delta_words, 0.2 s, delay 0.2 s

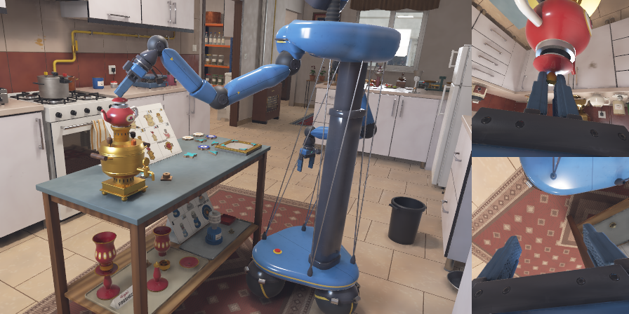R 449 669 1989, -3 100 4, -76 0 -65, 94. L -421 178 1302, -60 76 -23, 37 1 -93, 14. Base. Camera 1330, 1 30 95, 100 -5 0

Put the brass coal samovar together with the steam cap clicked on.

R right 0 tipaway 0 L right 1 down 10 tipaway 0 close 7 B500500500
